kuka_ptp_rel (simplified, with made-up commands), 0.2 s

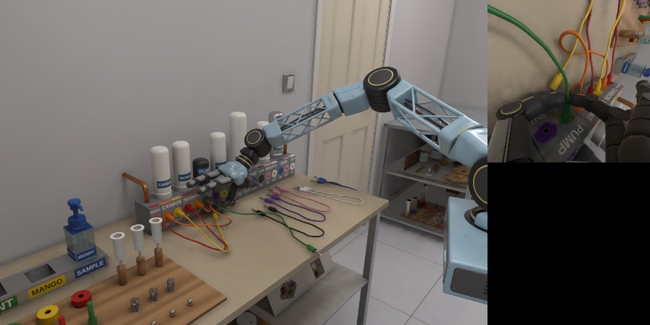R joints 48 70 58 85 -12 35 -85, 884 -15 848, 32 65 -69, 18 67 72, 6, tips 0 -18 157, 30 120 161, 0 11 159, -30 118 162. Torso joints 455. Base. Camera 244 987 1415, 43 -84 -33, -89 -46 0

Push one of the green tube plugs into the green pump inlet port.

PTP_REL {A1 -0.68, A2 0.46, A3 -0.07, A4 -1.72, A5 0.00, A6 0.92, A7 -0.10}
GRIP(0.0)
SET_thumb({thumb_x 0.0, thumb_y 4.2, thumb_z -3.9})
SET_index({index_x 0.0, index_y -5.5, index_z 3.9})
SET_middle({middle_x 0.0, middle_y -5.6, middle_z -6.9})
SET_ring({ring_x 0.0, ring_y -5.0, ring_z 4.1})
